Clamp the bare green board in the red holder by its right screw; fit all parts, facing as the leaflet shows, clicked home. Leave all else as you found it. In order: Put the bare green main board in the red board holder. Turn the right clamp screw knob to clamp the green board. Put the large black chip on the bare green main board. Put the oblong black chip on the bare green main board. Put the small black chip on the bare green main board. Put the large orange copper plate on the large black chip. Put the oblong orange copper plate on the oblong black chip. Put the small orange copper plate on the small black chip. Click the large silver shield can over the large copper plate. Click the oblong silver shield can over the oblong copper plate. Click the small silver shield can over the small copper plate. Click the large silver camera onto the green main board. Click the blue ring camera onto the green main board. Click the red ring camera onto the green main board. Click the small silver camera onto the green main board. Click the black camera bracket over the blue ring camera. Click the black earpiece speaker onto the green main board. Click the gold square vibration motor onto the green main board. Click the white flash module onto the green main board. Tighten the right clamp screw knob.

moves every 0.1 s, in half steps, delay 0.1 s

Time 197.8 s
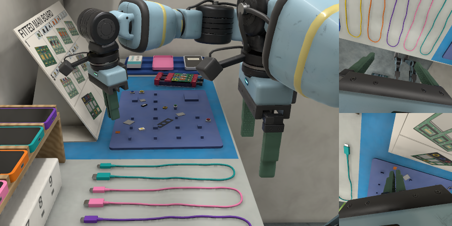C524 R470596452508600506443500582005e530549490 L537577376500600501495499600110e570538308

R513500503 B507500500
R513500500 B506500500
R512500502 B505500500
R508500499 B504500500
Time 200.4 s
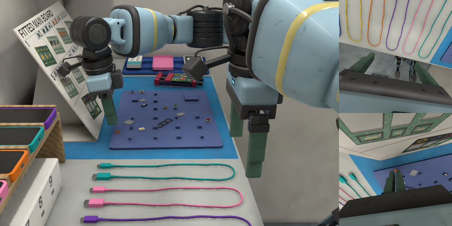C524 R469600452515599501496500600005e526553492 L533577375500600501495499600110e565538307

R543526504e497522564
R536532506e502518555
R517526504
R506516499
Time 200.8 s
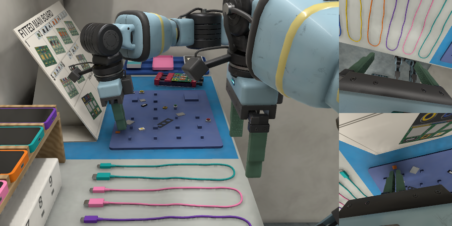C524 R475604452515599501496500600005e525556502 L533577376500600501495499600110e565538307

hold
R501502498
hold
hold
R497502500500500497500
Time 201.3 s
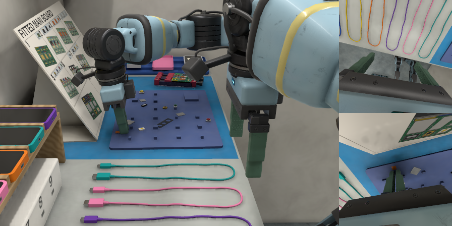C524 R476606452515599501496500600005e526557502 L533577375500600501495499600110e565538307

R493502499
R487502500500500497500
R484502500
R487502500
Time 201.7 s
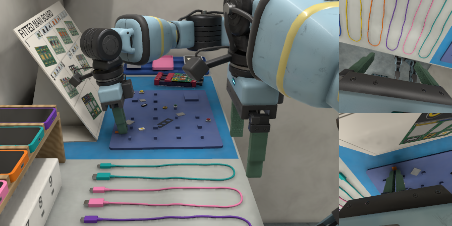C524 R475606452517599501496500600005e525556500 L533577375500600501495499600110e565538307

R490502500
hold
hold
R500498500
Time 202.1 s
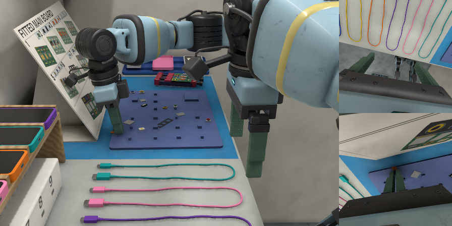C524 R473606452517598500496500600005e525556497 L533577375500600501495499600110e565538307

R497494500500500503500
R484490500500500510500
R473490499499500520520
R467494499500500523500
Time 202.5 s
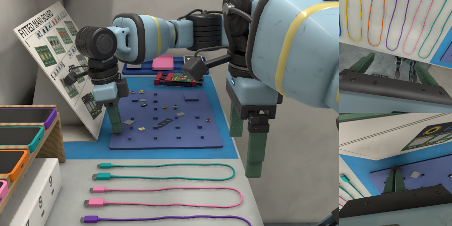C524 R472605452516599501496500600005e525555498 L533577375500600501495499600110e565538307

R470500499499500520500
R480502499500500513500
hold
R498500499499500502500
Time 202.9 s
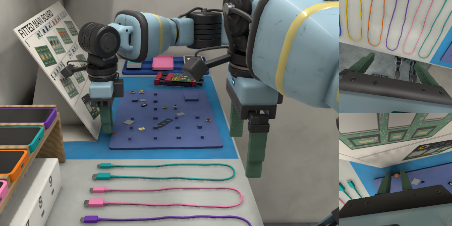C524 R466604452501600500496500600025e525555500 L533577375500600501495499600110e565538307

hold
hold
hold
hold
R502504501500500500491
